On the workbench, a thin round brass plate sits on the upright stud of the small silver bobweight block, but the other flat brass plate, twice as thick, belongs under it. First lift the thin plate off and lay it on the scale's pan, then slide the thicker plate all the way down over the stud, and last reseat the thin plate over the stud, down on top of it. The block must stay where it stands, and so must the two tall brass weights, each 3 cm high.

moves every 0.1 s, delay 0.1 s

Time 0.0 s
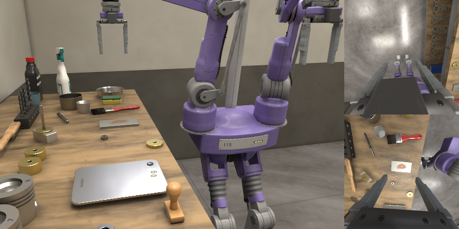C518 R445527531500600500597500524080e545486544 L600528451500600500403500476080e617488549

hold
R497502497500498501500
R492505492501495502500
R484509486501491504500
R476513479502487506500
R470516473503483508500
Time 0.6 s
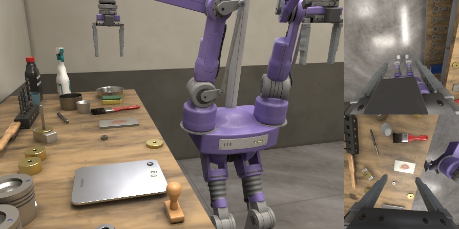C518 R439530526495600501594504534080e544486544 L600528451500600500403500476080e617488549

R465518468504480509500
R463520466505479509500
R463520466506479509500
R463519466507480509500
R463519466507480509500
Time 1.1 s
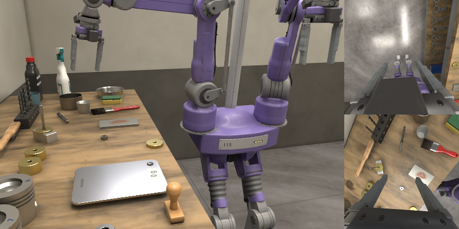C518 R420541508478597506573512567080e532485542 L600528451500600500403500476080e617488549

R463520466508479509500
R463520467509480509500
R464518468509481508500
R467516470509482507500
R473514475508485506500
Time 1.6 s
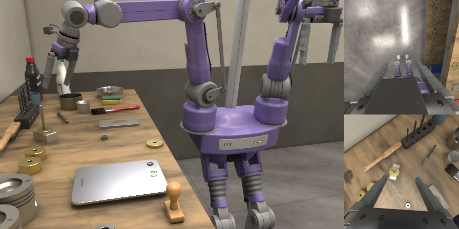C518 R399551490460591511541507591080e517488534 L600528451500600500403500476080e617488549

R478512480506489505500
R485508485504492504500
R490505491503495503500
R495502496
hold
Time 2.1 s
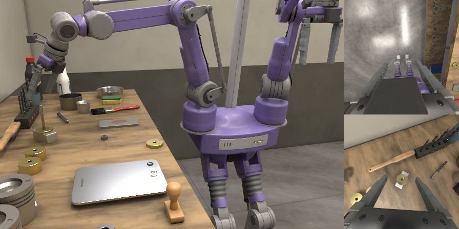C518 R390557482452587512525500597080e509491528 L600528451500600500403500476080e617488549

R500500500500500500500
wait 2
R500504501
R500510502
R499521503
R498533504
